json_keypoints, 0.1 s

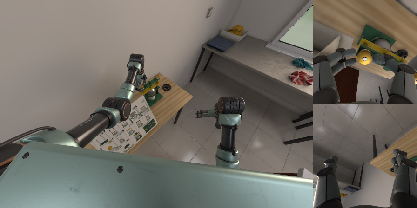R 436 -285 263, 27 -11 -96, 1 99 -11, 126, tips 0 -75 146, 12 74 147, -12 74 147. L 639 181 231, 0 0 -100, 96 -29 0, 35, tips 0 26 129, 12 -26 131, -12 -25 131. Base. Camera 123 8 842, 53 6 -85, 12 -99 0
{"right": {"points": [403.7, -271.0, 377.9, 435.5, -357.1, 271.5, 437.3, -212.0, 254.9], "thumb": [0.0, -74.9, 145.6], "index": [11.5, 73.7, 146.7], "middle": [-11.5, 73.7, 146.7]}, "left": {"points": [639.1, 181.5, 351.5, 665.1, 173.5, 231.5, 612.8, 189.2, 231.5], "thumb": [0.0, 26.2, 129.2], "index": [11.5, -25.6, 131.0], "middle": [-11.5, -25.5, 130.7]}, "base": [0.0, 0.0, 0.000]}

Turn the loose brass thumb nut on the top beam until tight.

{"right": {"points": [403.5, -270.8, 377.9, 435.4, -357.0, 271.7, 437.2, -211.9, 254.8], "index": [11.5, 73.6, 146.8], "middle": [-11.5, 73.6, 146.8]}, "left": {"points": [639.2, 181.8, 351.3, 664.4, 174.0, 231.3, 613.6, 189.4, 231.4], "thumb": [0.0, 24.1, 129.7], "index": [11.5, -23.2, 131.0], "middle": [-11.5, -23.5, 130.7]}}
